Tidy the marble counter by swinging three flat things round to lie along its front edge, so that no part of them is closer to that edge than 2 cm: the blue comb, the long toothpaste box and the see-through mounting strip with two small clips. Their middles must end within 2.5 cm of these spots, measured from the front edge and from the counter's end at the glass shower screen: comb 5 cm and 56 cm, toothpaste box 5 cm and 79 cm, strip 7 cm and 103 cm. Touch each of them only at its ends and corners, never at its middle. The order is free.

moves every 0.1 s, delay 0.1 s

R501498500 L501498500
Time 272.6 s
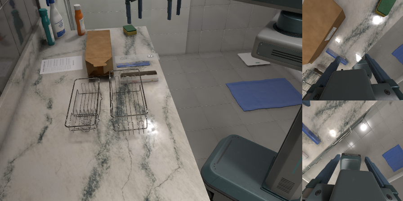C539 R532625591501600500559500581080e555562581 L478625575500600500558500581080e500562561

R504498504 L503498499500498500500
R509498511 L507498497500495500500
R515498518 L513498495500491500500
R520498524 L519498493500487500500
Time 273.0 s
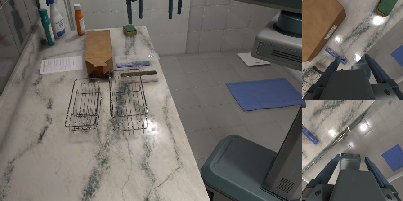C539 R534625594501600500559500581080e556562583 L480625574500600500554500584080e501562561

R517498521 L522498491500485500500
R511498514 L522498490500484500500
R505498506 L522498491500484500500
L522498491500484500500
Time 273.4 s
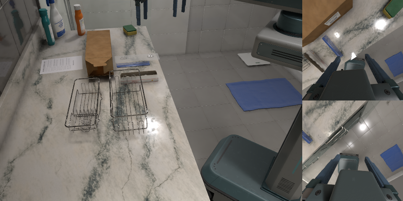C539 R540625602500600500559500581080e562562591 L490625570500600500530500596080e511562556

L522498491500484500500
L522498491500484500500
L522498491500484500500
L522498491500483500500
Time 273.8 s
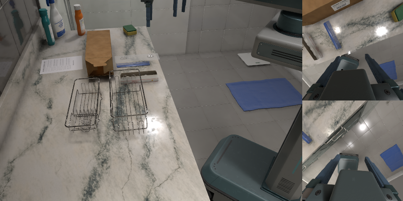C539 R540625602501600500559500581080e562562591 L499625567500600500505500600080e521562552

L520498492500485500500
L517498493500488500500
L512498495500491500500
L507498497500495500500
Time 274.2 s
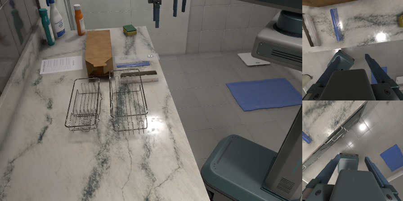C539 R540625602501600500559500581080e562562591 L506625564500600500487500599080e527562549

L504498499
hold
L501498499
hold
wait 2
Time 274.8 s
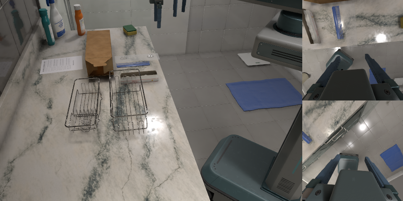C539 R540625602501600500559500581080e562562591 L507625564500600500484500599080e528562549

R501499500 L501499500
R501502500 L501502500
R501507500e500509500 L501507500e499509501
R501514499e500515500 L501514499e499515501
R501520499e500520500 L501520499e499520501
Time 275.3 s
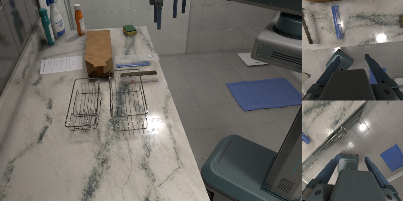C539 R540628602501600500559500581080e562564591 L507628564500600500484500599080e528564549

R501524499e500522500 L501524499e499522501
R501527500e500522500 L501527500e499522501
R501527500e500522500 L501527500e499522501
R501527500e500521500 L501527500e499521501
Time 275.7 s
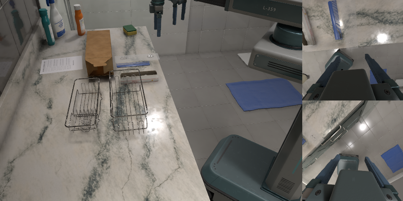C539 R540638602501600500559500581080e562574591 L507638564500600500484500599080e528574549

R501526499e500521500 L501526499e499521501
R501526499e500521500 L501526499e499521501
R501527499e499521500 L501526499e499521501
R500527500e499521500 L500527500e498521501
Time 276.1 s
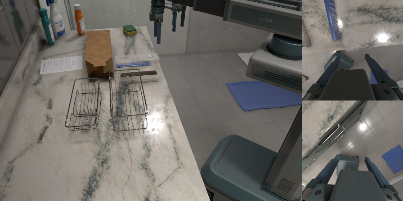C539 R540648602501600500559500581080e562584591 L507648564500600500484500599080e528584549

R500527500e499521500 L500527500e498521501
R501526500e500521500 L501526500e499521501
R501527499e500521500 L501527499e499521501
R501526499e500521500 L501526499e499521501
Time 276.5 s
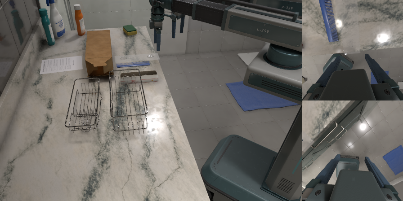C539 R540658602501600500559500581080e562594591 L507658564500600500484500599080e528594549

R501524499e500521500 L501524500e499521501
R501519500e500521500 L501519500e499521501
R501512500e500513500 L501512500e499513501
hold
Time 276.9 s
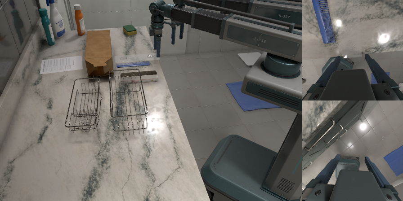C539 R540667602501600500559500581080e562603591 L507667564500600500484500599080e528603549

hold
hold
hold
L501498499500499500500
L501498498
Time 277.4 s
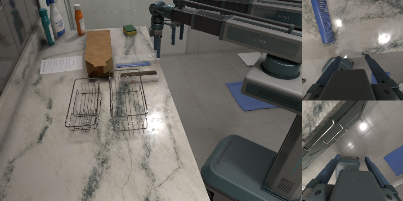C539 R540667602501600500559500581080e562604591 L507667564500600500484500599080e528604549

L501498497500499500500
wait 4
L501498499
hold
hold
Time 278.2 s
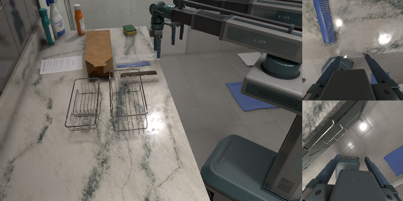C539 R540667602501600500559500581080e562604591 L508667563500600500483500599080e528604548

L500498499
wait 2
L501499500
R501500499
L501501499
R500501500 L501501499
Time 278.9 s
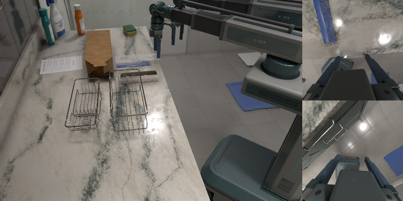C539 R540668602501600500559500581080e562605591 L507668563500600500483500599080e528605548

R500502500 L501502500
R501503500 L501503500
R501503499 L501503499
R501503499 L501503499
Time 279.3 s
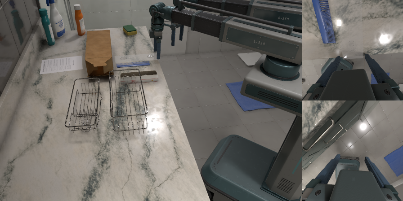C539 R540669602501600500559500581080e562606591 L508669563500600500483500599080e528606548

R501503500 L501503500
R501503500 L500503500
R501503500 L500503500
R500502499 L501502499
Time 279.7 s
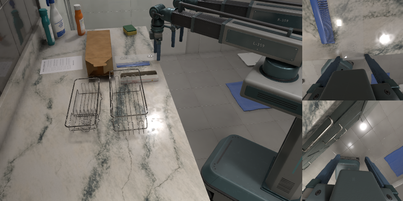C539 R540671602501600500559500581080e562608591 L507671563500600500483500599080e528608548

R500499500 L501499500
hold
hold
hold
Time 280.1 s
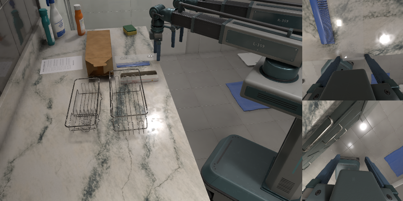C539 R540671602501600500559500581080e562608591 L507671563500600500483500599080e528608548

hold
L501498500500500500497
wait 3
L501498500500500500497
L501498500500500500497
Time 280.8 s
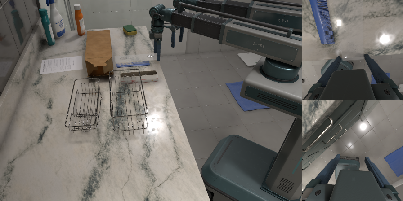C539 R540671602501600500559500581080e562608591 L507671563500600500483500599076e528608548

hold
L500498499500500500497
hold
hold
R501498499
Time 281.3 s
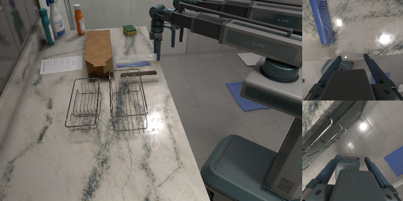C539 R540671602501600500559500581080e562608591 L507671563500600500483500599075e528608548

L501498500
hold
hold
hold
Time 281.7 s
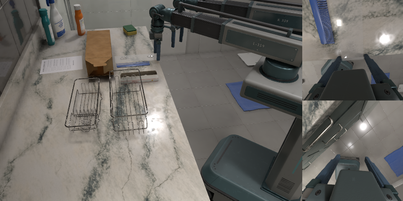C539 R540671602501600500559500581080e562608591 L508671563500600500483500599075e528608548

hold
L505499500
L510499501
L510499501
L506499500500500500505
hold
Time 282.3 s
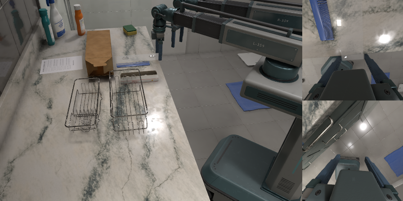C539 R540671602501600500559500581080e562608591 L510671563500600500483500599075e531608548

L501499500
hold
hold
hold
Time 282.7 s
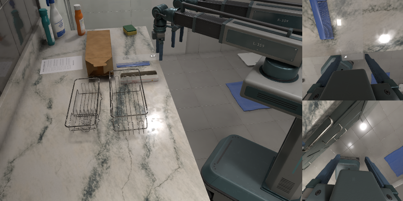C539 R540671602501600500559500581080e562608591 L511671564500600500483500599080e531608548

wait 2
R501499500
R501500500 L501500499
R500501499 L501501499
R500500499
hold
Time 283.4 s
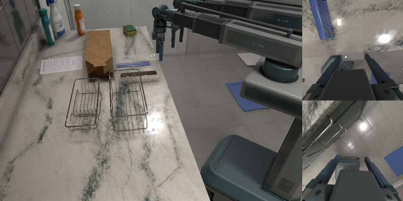C539 R540672602501600500559500581080e562609591 L511672563500600500483500599080e531609548

hold
L501498500500500500497
L501498500500500500497
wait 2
L500498500500500500497
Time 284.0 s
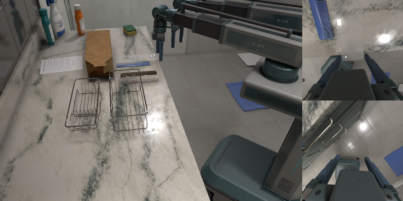C539 R540672602501600500559500581080e562609591 L511672564500600500483500599077e531609548

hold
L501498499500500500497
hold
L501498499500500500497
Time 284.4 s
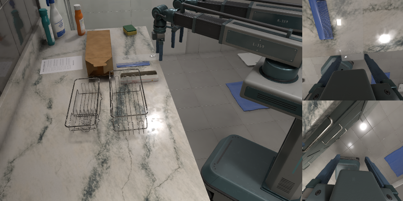C539 R540672602501600500559500581080e562609591 L511672564500600500483500599075e531609548

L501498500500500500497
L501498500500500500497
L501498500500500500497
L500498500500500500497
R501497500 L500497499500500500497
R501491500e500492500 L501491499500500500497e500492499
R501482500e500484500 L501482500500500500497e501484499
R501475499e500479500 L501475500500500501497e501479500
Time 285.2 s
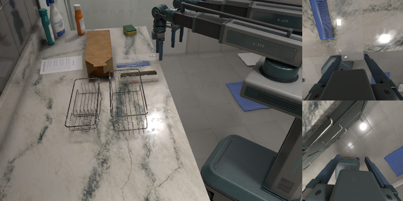C539 R540671602501600500559500581080e562608591 L511671563500600500483500599075e531608548

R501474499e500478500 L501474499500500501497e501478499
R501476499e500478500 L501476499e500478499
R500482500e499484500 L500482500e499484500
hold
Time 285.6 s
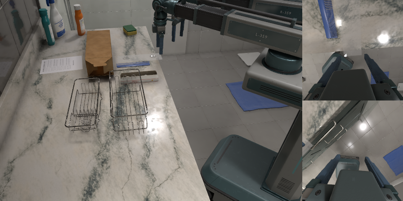C539 R540661602501600500559500581080e562598591 L511661563500600500483500599075e532598548

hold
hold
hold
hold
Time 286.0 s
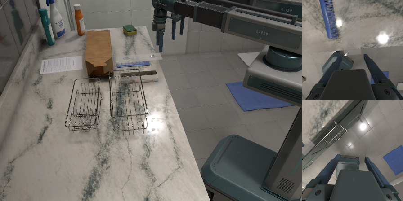C539 R540659602501600500559500581080e562596591 L511659564500600500483500599072e531596548

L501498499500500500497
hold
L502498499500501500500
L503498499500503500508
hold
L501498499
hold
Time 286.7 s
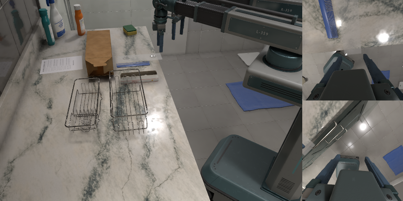C539 R540659602501600500559500581080e562596591 L511659563500600500485500599069e532596548

hold
hold
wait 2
R501499499 L501499499
R501504499e500506500 L501504499e500506500
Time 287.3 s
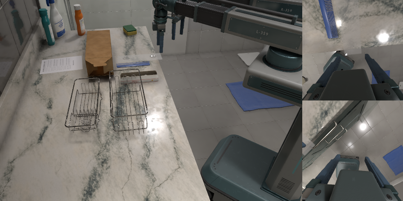C539 R540659602501600500559500581080e562596591 L511659563500600500485500599080e532596548

R501513499e500514500 L501513500e500514500
R501520500e500520500 L501520500e500520500
R501521500e500522500 L501521500e500522500
R501517500e500518500 L501517499e500518500
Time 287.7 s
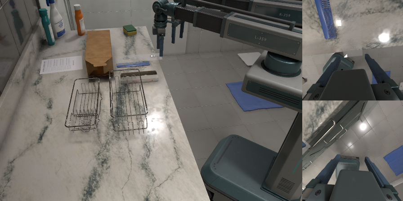C539 R540666602501600500559500581080e562602591 L511666563500600500485500599080e532602548

R501509499e499510500 L501509499e500510500
hold
hold
R500497500
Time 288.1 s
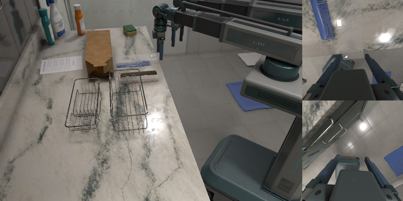C539 R540670602501600500559500581080e562607591 L511670563500600500485500599080e532607548

L500498500
R501498500
hold
R501500499 L501500499
R501501499 L501501500
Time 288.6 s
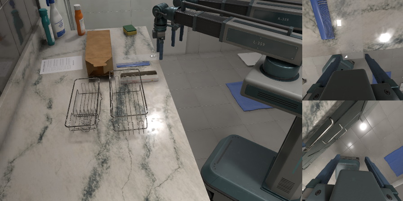C539 R540670602501600500559500581080e562607591 L511670563500600500485500599080e532607548

R500502500 L501502500
R500502500 L501502500
R501502500 L501501499
L501500499
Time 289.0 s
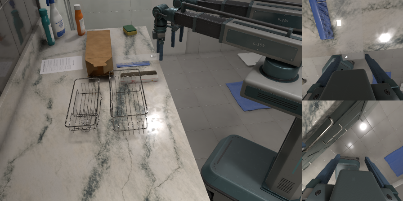C539 R540671602501600500559500581080e562608591 L511671563500600500485500599080e532608548

hold
L501499500
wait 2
L500499499500501500497
L500499499500501500497
hold
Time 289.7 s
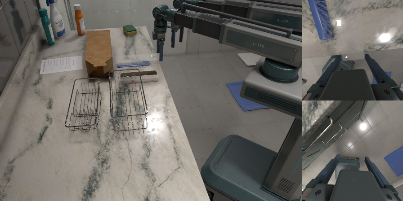C539 R540672602501600500559500581080e562609591 L511672563500600500486500599080e532609548

L501499500500499500497
L501499500500499500497
L501499500500500500497
hold
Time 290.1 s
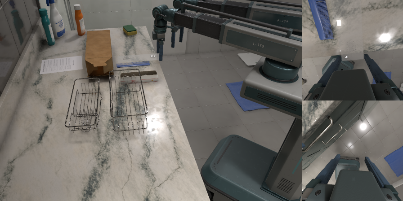C539 R540672602501600500559500581080e562609591 L511672563500600500486500599075e532609548

L501499500500500501497
L501499499500500501497
R501499499 L501499499500500500497
L500499499500500500497
L500498500500500500497
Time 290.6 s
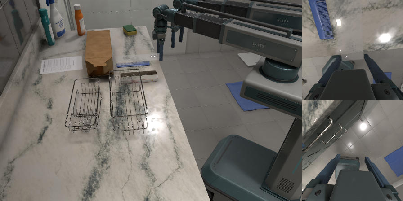C539 R540672602501600500559500581080e562609591 L511672563500600500486500599075e532609548

hold
hold
R500495500e499497500 L501495499500500500497e500497499
R500488500e499490500 L501488499500500500497e500490499
R501480499e500483500 L501480500500500500497e500483500
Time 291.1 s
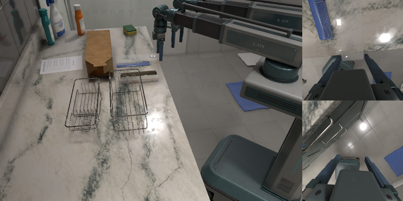C539 R540671602501600500559500581080e562608591 L511671563500600500486500599075e532608548

R501475499e500479500 L501475500500500500497e500479500
R501475500e500478500 L501475500500500500497e500478500
R501478500e500480501 L501478499500500501497e501480499
R501486500e500487500 L501485499500500501497e501487499
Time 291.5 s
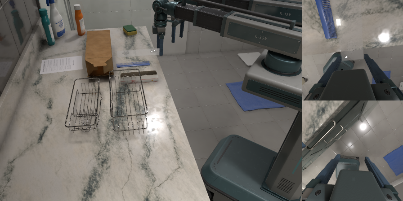C539 R540662602501600500559500581080e562599591 L511662563500600500486500599075e532599548

L501494500500500500497
L500499500500500500497
L500499500500500500497
hold
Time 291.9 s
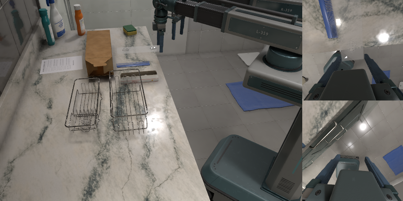C539 R540659602501600500559500581080e562596591 L511659563500600499486500599075e532596548

L501498499
L502498495500502500500
L504498488500504500500
R501498499 L506498478501507500497
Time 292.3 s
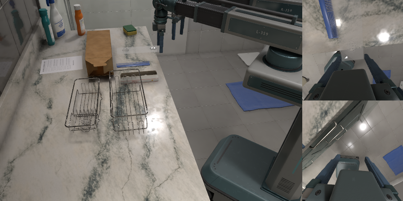C539 R540659602501600500559500581080e562596591 L512659562500600499488501599075e532596547

L508498466501512501497
L509498458500515501497
L509498454499516500497
L508498453499517500497
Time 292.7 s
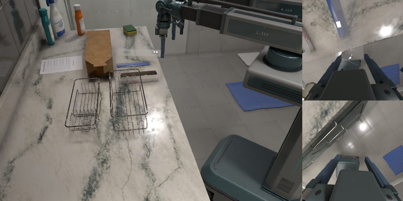C539 R540659602501600500559500581080e562596591 L515659546499600500507500600075e537596535

L507498453500518500497
L507498454500518500497
L506499454500518500497
L505499453500517500497
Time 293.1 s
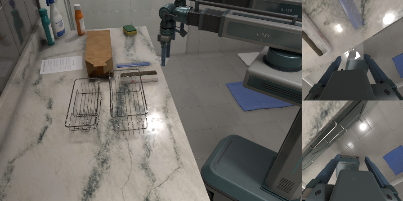C539 R540659602501600500559500581080e562596591 L518659526500600501533500594075e541596516

L505499452499517500497
L505499451499518501500
L504499451500518501497
L504499450500517500500
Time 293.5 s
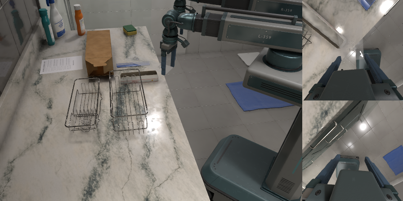C539 R540659602501600500559500581080e562596591 L520659504499600501557500582075e545596499

L503499449499517500500
L503499449499516500497
L503499450499515500497
L502499449499515501500
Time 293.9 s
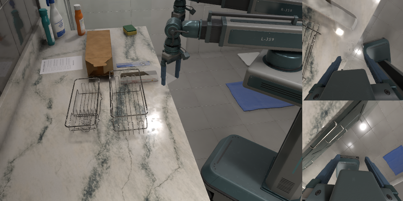C539 R540659602501600500559500581080e562596591 L522659482500600501576499565075e547596481

L502499449499514501500
L502499449500513500500
L501499450500512500500
L500499450499511500500
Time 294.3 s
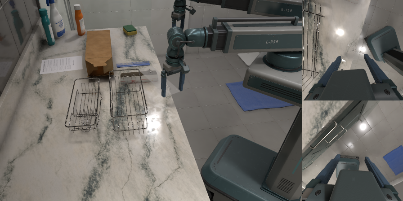C539 R540659602501600500559500581080e562596591 L523659459500600501588500548075e548596463

R501499500 L499499450499510500500
L499499449499510500500
L499499449499509500500
L499499450500508500500
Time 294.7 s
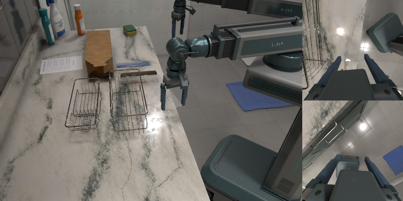C539 R540659602501600500559500581080e562596591 L523659436500600501594500534075e547596446

L498499450500507500500
L497499449499506501500
L496499450499506501500
L496499450499505500500
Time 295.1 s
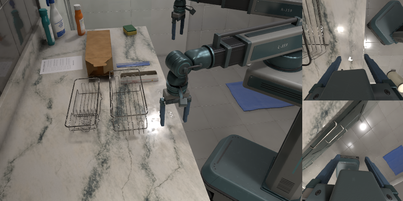C539 R540659602501600500559500581080e562596591 L521659414500600501597500524075e545596428

L495499450500504500500
L495499454500503500500
L496499463499502500500
L497499474499502500500
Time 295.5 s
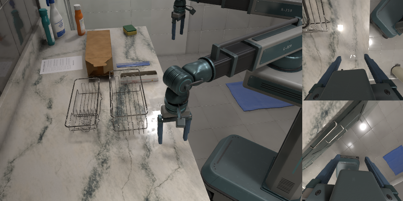C539 R540659602501600500559500581080e562596591 L519659393500600501598500518075e541596409

L499499485
L500498493
L501498498
hold
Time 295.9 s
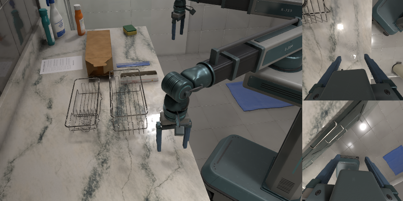C539 R540659602501600500559500581080e562596591 L519659387500600500599500516075e539596402

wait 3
R501503500e500505500 L501503500e500505499
R501511500e500513500 L501511500e500513499
R501519500e500519500 L501519500e500519500
R501522501e500522500 L501522501e500522500
